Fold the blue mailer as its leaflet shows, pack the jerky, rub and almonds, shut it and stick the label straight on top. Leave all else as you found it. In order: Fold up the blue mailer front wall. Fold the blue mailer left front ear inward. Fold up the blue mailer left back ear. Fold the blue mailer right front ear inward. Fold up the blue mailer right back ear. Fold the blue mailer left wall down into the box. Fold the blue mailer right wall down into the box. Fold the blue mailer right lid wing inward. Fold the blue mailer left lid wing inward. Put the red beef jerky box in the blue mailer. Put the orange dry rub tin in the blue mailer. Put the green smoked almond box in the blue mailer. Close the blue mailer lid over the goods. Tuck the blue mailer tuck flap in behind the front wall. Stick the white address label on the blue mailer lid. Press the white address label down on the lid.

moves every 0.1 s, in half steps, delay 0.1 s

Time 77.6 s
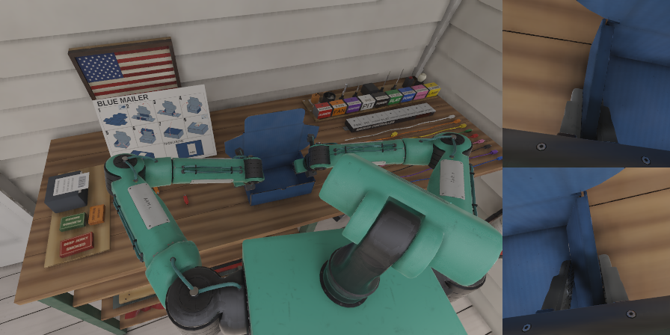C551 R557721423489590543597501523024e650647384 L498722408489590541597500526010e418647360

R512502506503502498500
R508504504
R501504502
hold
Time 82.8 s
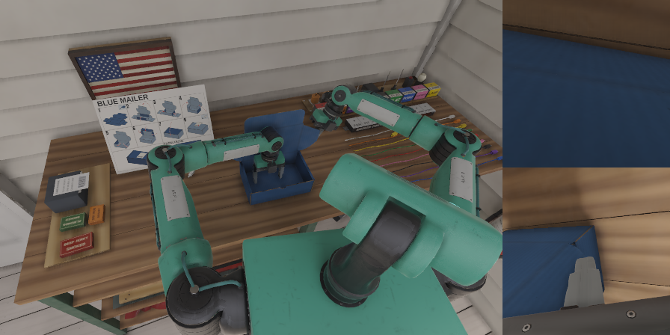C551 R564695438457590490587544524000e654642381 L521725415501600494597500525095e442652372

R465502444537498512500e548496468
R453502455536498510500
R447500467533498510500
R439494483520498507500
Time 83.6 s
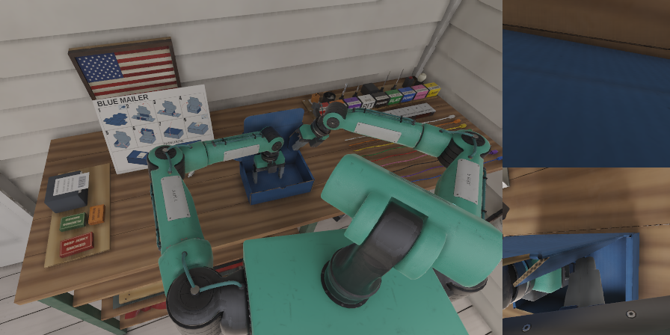C551 R543693431453588509584542533000e650641384 L521725415501600495597500525095e442652372

R463504534478500494500e433498534
R481504522488500497500e463498518
Re484500505
hold
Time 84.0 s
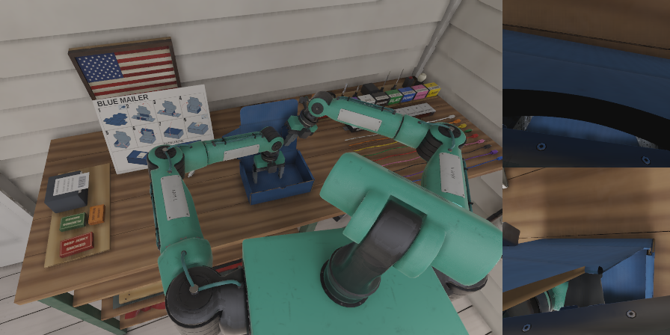C551 R538694435455589500585543529000e641641388 L521725415501600495597500525095e442652372

hold
hold
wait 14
R501502502
R514500489511500504500
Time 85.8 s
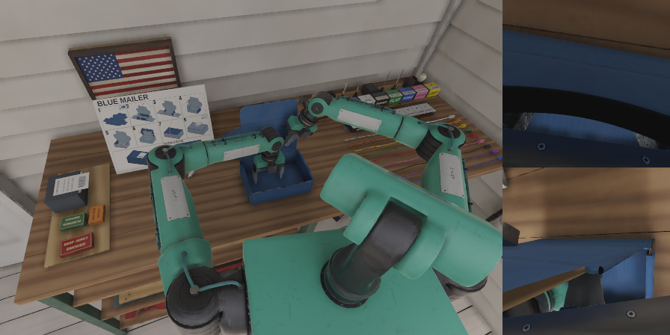C551 R538694435455589500585543529000e641641388 L521725415501600495597500525095e442652372

R529496472520500507500
R544496466526500508500
R552500470523500507500
R553508480516500505500e564504461
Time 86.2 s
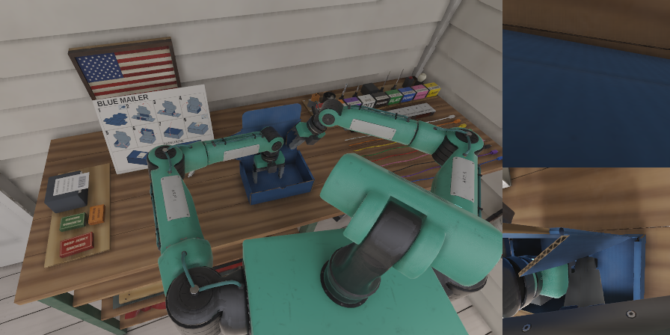C551 R547693429451586514584542536000e655642381 L521725415501600495597500525095e442652372

R545510490e546502472
R533508497499500498500e525500483
R522506503492500499500e511502494
R518504507488500497500e501500502
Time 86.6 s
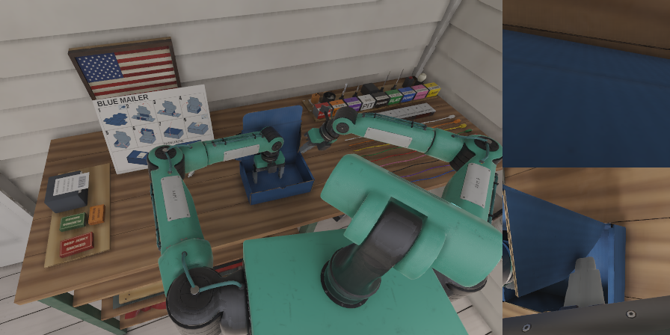C551 R554694427450585515583542536000e662642376 L521725415501600495597500525095e442652372

R519502511486500495500e496500505
R521500514484500495500e492498506
R523500517484500495500
R515500513488500497500
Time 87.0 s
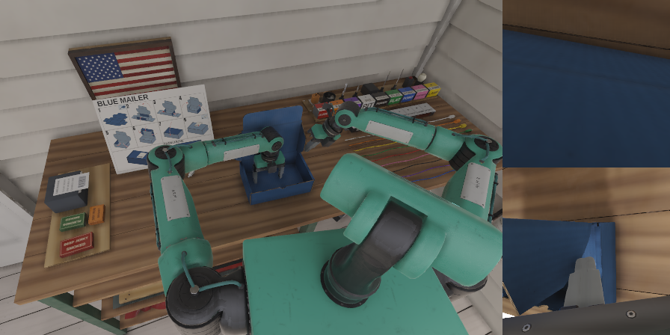C551 R559694430453588506584543532000e661641377 L521725415501600494597500525095e442652372

R505502506
hold
hold
L500504493503500500497
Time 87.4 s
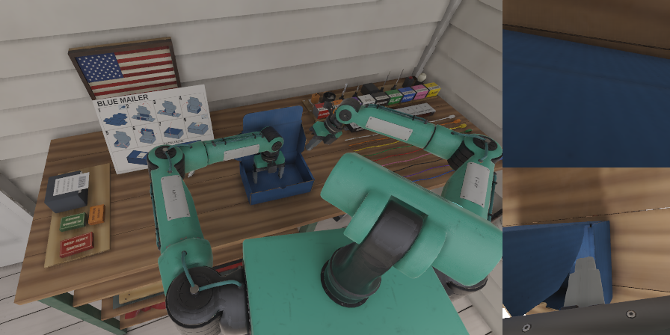C551 R560694430453588504585544531000e661642377 L521725415501600494597500525095e442652372

L500470490506498501478
L499428478508498501500
L493392468511498501483
Re498500504 L486400463510500500500e467444487
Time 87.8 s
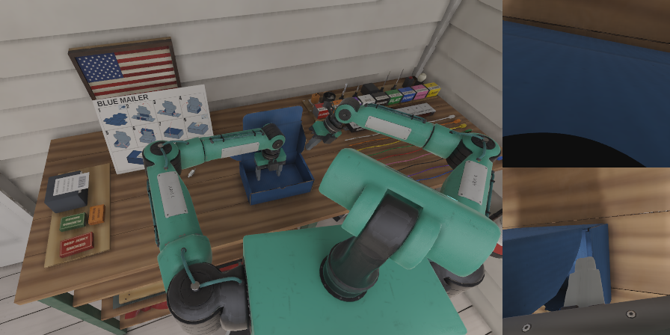C551 R560695431453588504585544530000e661641377 L521713412500600500596500526056e437645371

R500498490503500498500 L476422465506500498484e464454482
R510508470507502490500 L461446469504500492500
R516512442513506480500e517478487 L443464468503500488480
R515510431516506475500 L416476463503500480500
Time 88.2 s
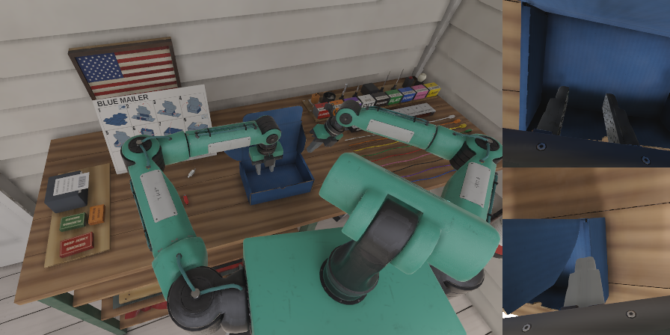C551 R562696425460591509588536531000e663639375 L513700406505600504596494526020e425638365

R506508432515506476511 L396484459503500475489
R481508446510506480500 L382490472504500472500
R452506461505504481528 L384492493504502472492
R423508466500504477500e404478562 L389494517503502475500e423518406
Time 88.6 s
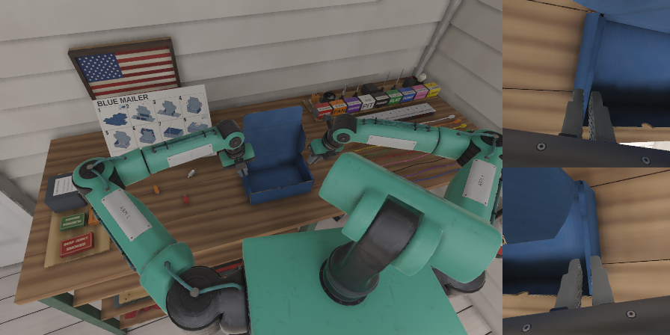C551 R558697413475595517593519530029e659635378 L491697401524597507593475525000e401643344

R406512469497504477522e376474568 L399496532503500478500
R410516481494504479500 L418494548500498480500
R428526495490504480528 L439494559494498482500
R448538515487502483500 L465490570488500484500
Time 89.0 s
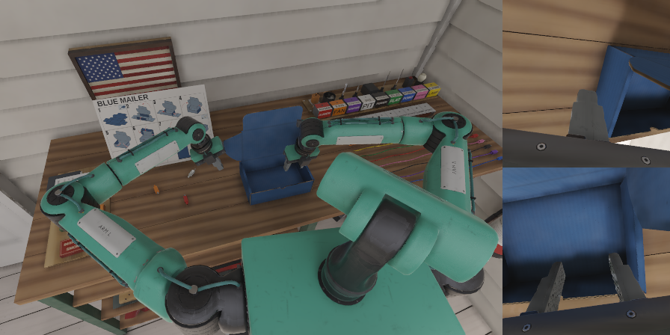C551 R540701410491599512596505527072e635632390 L473696410539592507588461526000e394646334

R462552529482502486524 L483492573485500487500
R472566536481502489500 L503492560488500491500
R478578534481500492500 L522492541494500495500
R485582524485500494500e450548511 L544490524498500497500e532498538
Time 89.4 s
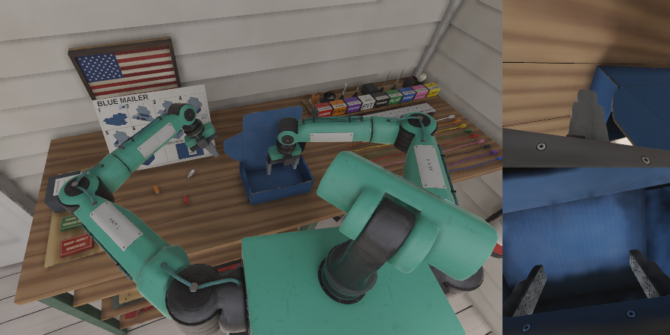C551 R533715417500600498597500526096e620640395 L472695423546589498585457530000e401647343

R494580515489500496500 L558490516e533490540
R499566506 L545492506e525494529
R504552502 L518496501
R503536500500500500500
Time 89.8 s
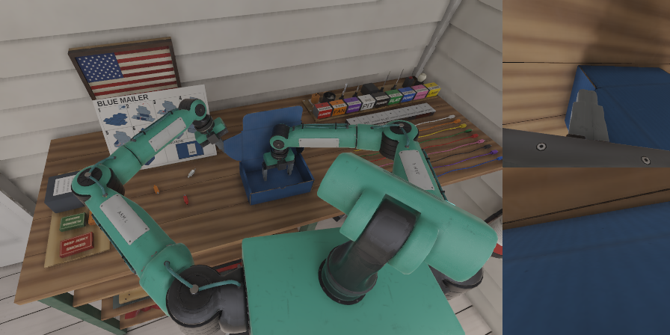C551 R532726419500600494597502526095e616646395 L480693425546589498585456530000e405646348

hold
hold
hold
hold
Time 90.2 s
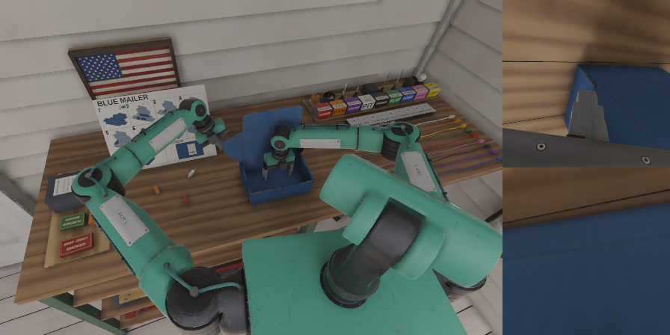C551 R532726419499600493597502526095e616647395 L480694425546589498585456530000e405646348

hold
L508498481503500500500
L518498461507500502500
L526498452519500505500
L536498455530500510500
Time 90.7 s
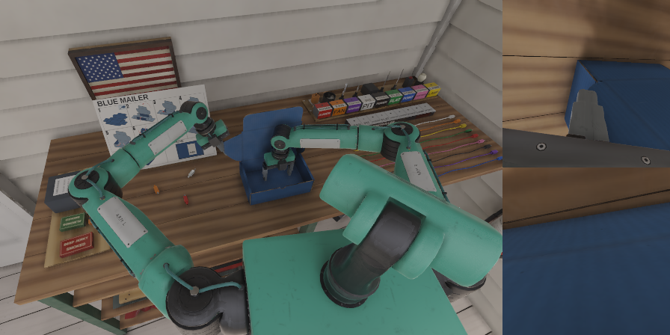C551 R532726419500600493597502526095e616647395 L483693420545589502585456528000e401646344

L552498463536500510500
L563496474536500510500
L563498487535500509500
L560498499532502508500e515490519
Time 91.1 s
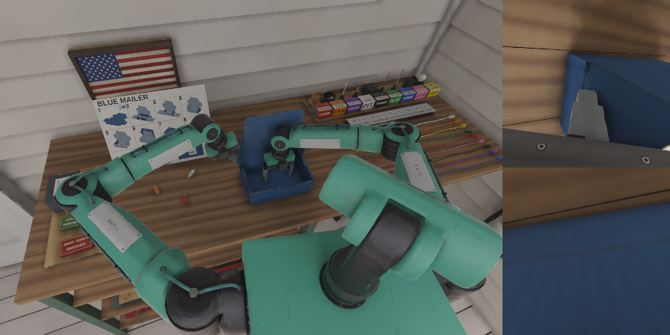C551 R532726419499600493597502526095e616647395 L493693413538589525589457518000e399645342

L557494519521502504500
L554490537504502499500
L547492555489500496500
L539498561477500493500
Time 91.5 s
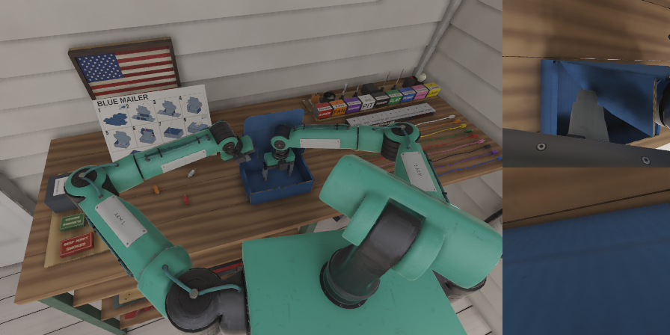C551 R532726419500600493597502526095e616647395 L503692417536587534590458513000e407644350

L527504558474500492500
L513508546478500494500
L502506529486500495500
hold
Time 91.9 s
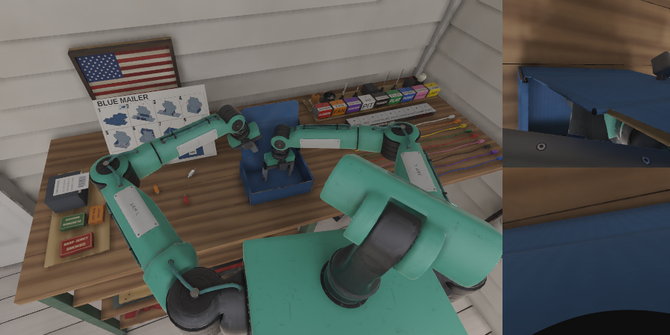C551 R532726419500600493597502526095e616647395 L508692427540590520588457520000e415645357

hold
hold
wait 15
L497502500503500500500
L495500484512500503500
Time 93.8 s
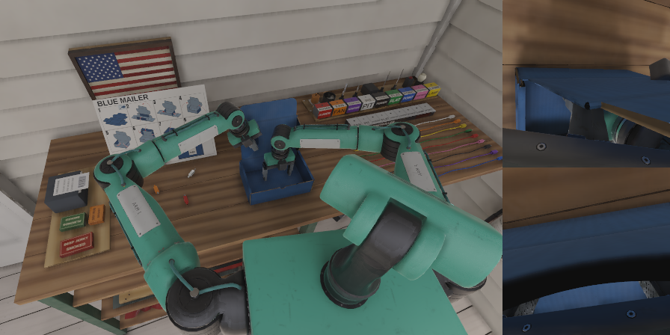C551 R532726419499600493597502526095e616647395 L508692428541589519587456520000e415645357

L489496463520500507500e464482470
L478496449526500508500
L470498448525500506500
L466506456516500505500
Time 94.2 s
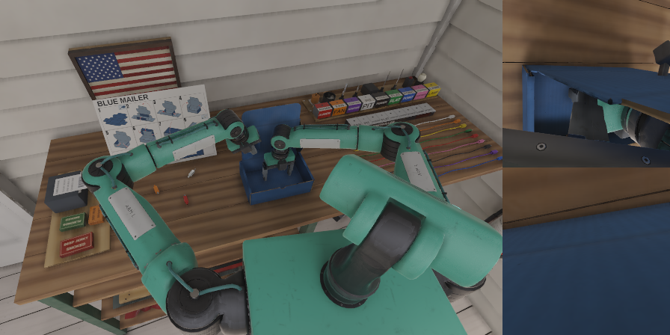C551 R532726419499600493597502526095e616647395 L505691419537587532589457513000e406643349

L466508466
L473508481497500500500
L478506491493500498500
L482504496488500497500
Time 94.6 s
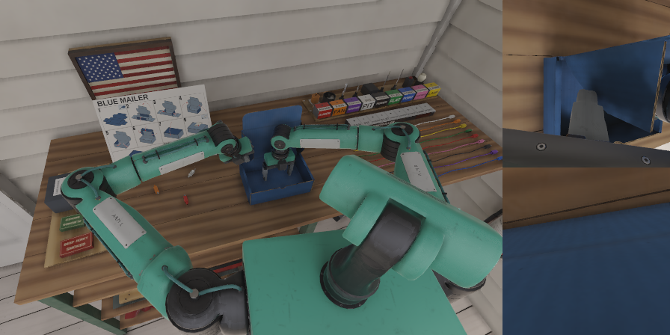C551 R532726419500600493597502526095e616647395 L499692413536586536590457512000e401644343

L479502499485500497500
L474500502484500495500
L470500503484500495500
L480502503488500497500
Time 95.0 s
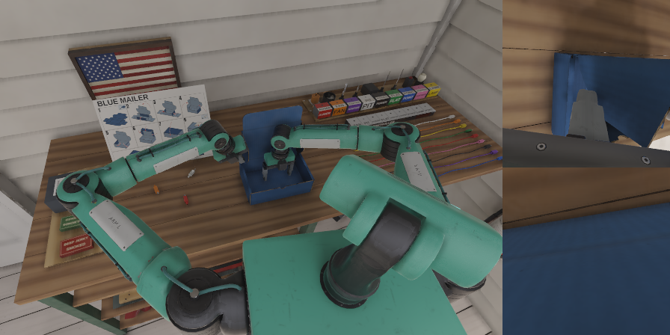C551 R532726419500600493597502526095e616647395 L494692413539588527588456516000e399644341

L492502503
hold
hold
hold
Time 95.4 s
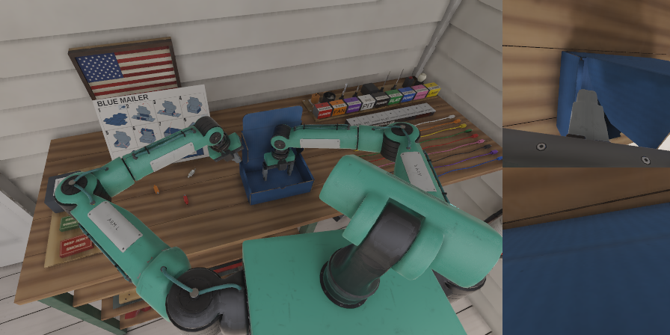C551 R532726419500600493597502526095e616647395 L492693413539589523588456518000e399644341

hold
hold
L500502503
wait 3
R505504494505500496497 L472502476499498508512e485484481
R508470484512500499489 L439502453496498518525
R513432467517496499500 L409494434494496522500
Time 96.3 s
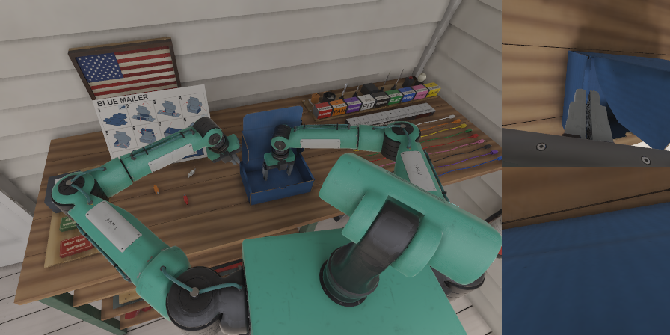C551 R532725418500600496596501526084e618645395 L486694409534591522590462519025e396642336

R517400454520490503490 L397484422495498519509
R527392446522484503500e546430487 L389478424494498515500
R534396449522480503500e552432483 L388478432493500510508
R548406463521472501500e560442477 L385478439492500509500
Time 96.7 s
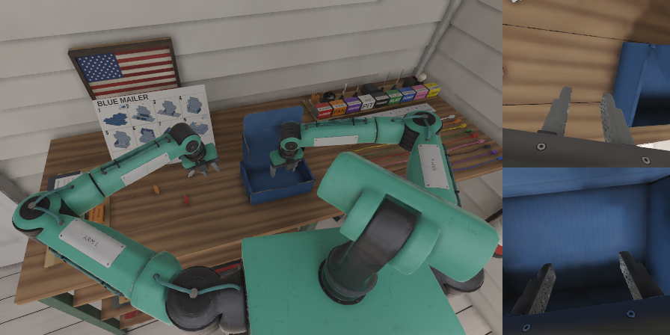C551 R537703408497599512593498536074e628631392 L463690395523595519594473522042e385639317

R564414481520464497500e570448469 L384478441492498509509
R586418500521456491500 L385476439492498509500
R601418513521448489505 L385474439492500509509
R604422524522444486500 L385474439493500510500
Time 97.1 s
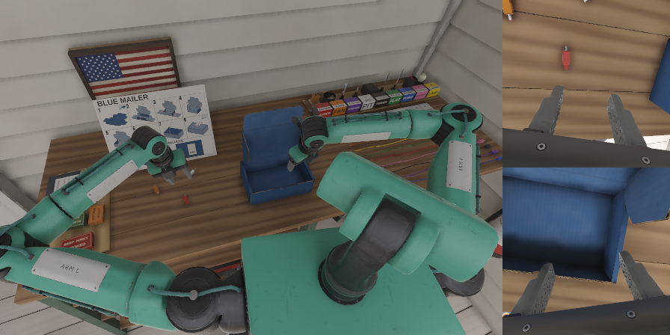C551 R553686407495596527577487562079e647621383 L438685382518597514595479524060e379639296

R594422534523444485504 L384474438495500509509
R569424550527450482500 L382476439493500508500
R547424567528454481504e539476465 L381476437492498509508
R520422588534456479500e511476484 L380476439492498509500
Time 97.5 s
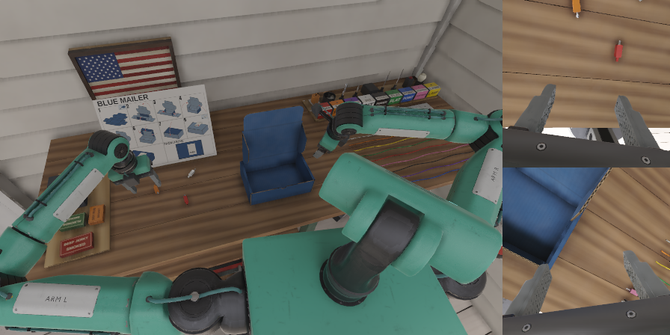C551 R568670418492590542547466582087e662617373 L414680370512599510596486525077e378640277

R500420606539458478505e490478500 L382476439492500509509
R487420614540460477500e476478511 L385476439493500508500
R481418620543460477505e473482514 L382474439495500509509
R480418619543460477500e473486514 L382474439493498510500
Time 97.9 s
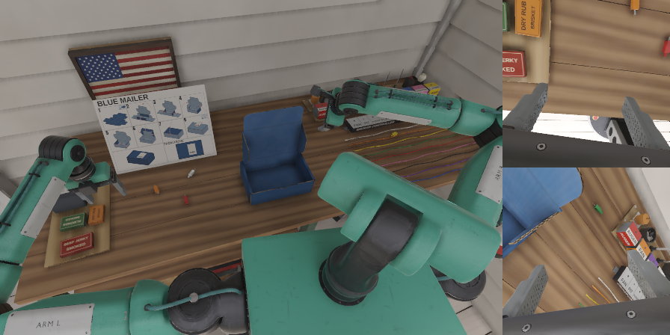C551 R567653442489577563515438577097e659612373 L389675358507600505596492525095e379641264

R479420614543460477503e475492514 L388474440493498510506
R481428600538464481500e477492513 L401476447493500508500
R485442582532472486500 L420480455495500506500
R491464547520484493500 L454488473
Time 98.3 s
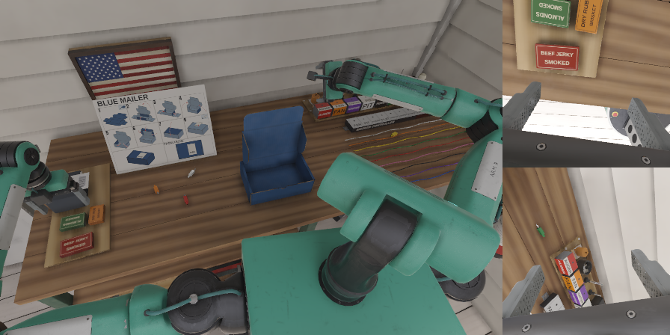C551 R563639463480560578487420558100e654610375 L368670347502600501597498526101e380642258

hold
R502498499
L503498500
hold
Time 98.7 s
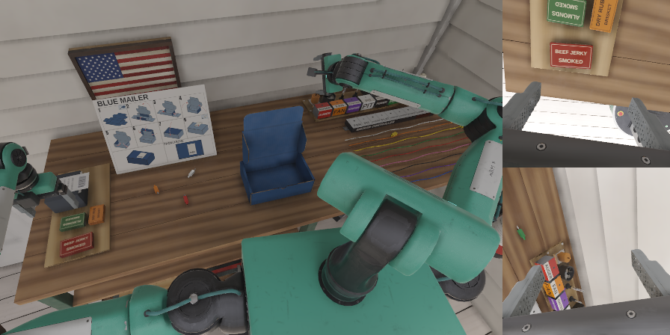C551 R563638466479557579485418555100e654610376 L366670346501600500597499526101e381642257

L502498499
R502498496 L503496498
R502498493 L505494496
hold
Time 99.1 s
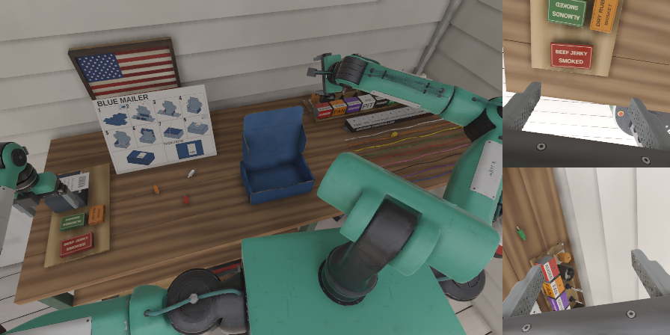C551 R563638465479557579485418556100e654610376 L366670346501600500596499526101e381642257

hold
hold
L500512497500482500497
L500528497500460500500e502506496
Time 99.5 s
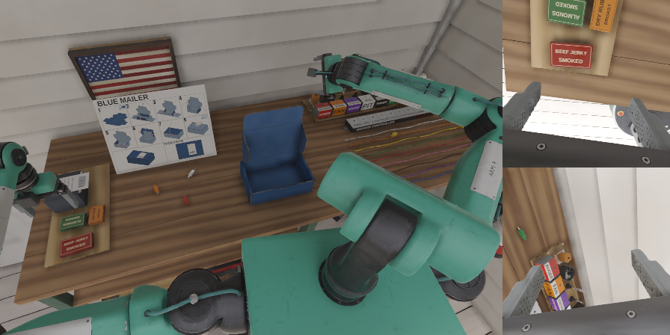C551 R563638465479557579485418556100e654610376 L366670346501600500595499530101e381642257

R503498498 L500542497500442500500e502508493
L500548497500432500492e502506493
L500550497500428500500e504500492
L499554496500428500497e504500492
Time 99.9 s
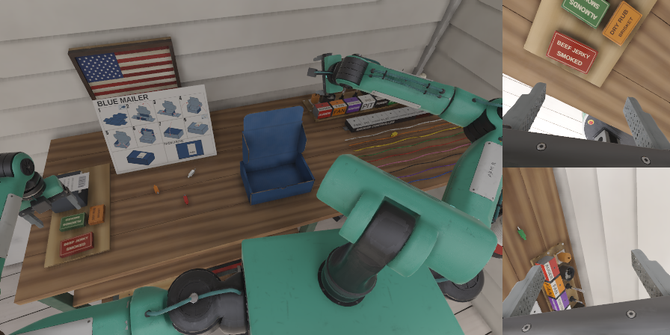C551 R563637465479557579485418555100e654611376 L365680345500600500572500570090e381644255

L499554496500426500500e504498492
L499552496500426500496e502500496
L500552497502426499500e502502499
L500554497502426499496
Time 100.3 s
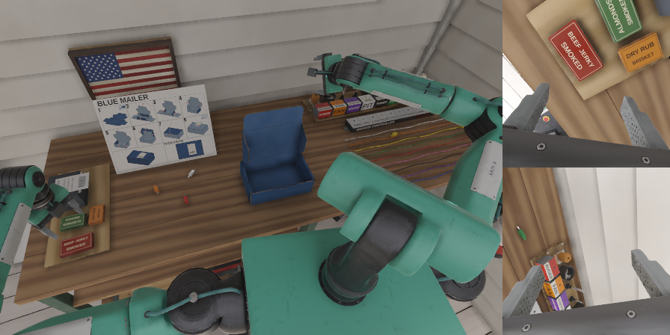C551 R563638465479557579485418556100e654610376 L365692345500600500526500597083e382644253

L500552497500428500500
L499552496500428500500
L500544497500438500500
L500534497500450500500
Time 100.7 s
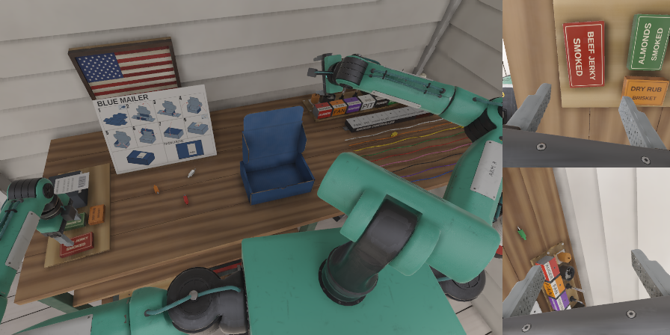C551 R563638465479557579485418556100e654610376 L364703344500600500476500597079e382643252

L500518497500472500500
L502504499501490502497
hold
hold
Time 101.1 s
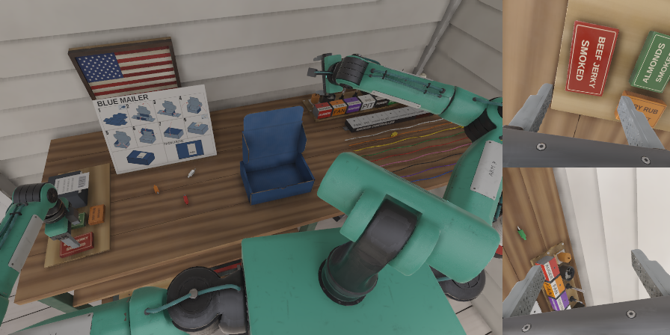C551 R563638465479557579485418556100e654610376 L364706344500600500464500593076e382643253

hold
hold
L485520491
L470544488
L466556486
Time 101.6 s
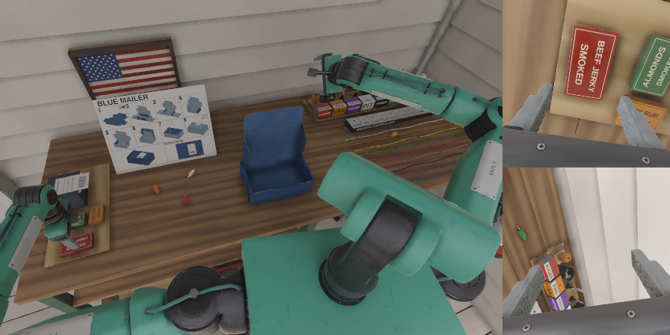C551 R563638465479557579485418556100e654610376 L361711343500600500464500593076e382643253

L471556489
L484550492
L496538495
L502520496500498500500
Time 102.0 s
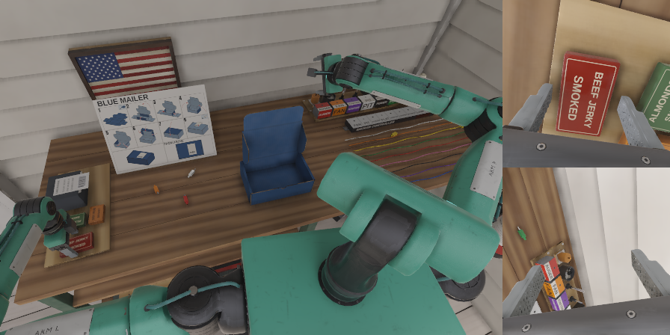C551 R563638465479557579485418556100e654610376 L357722342500600500464500593076e381642254

L502506499
hold
L502498499500500500478
hold
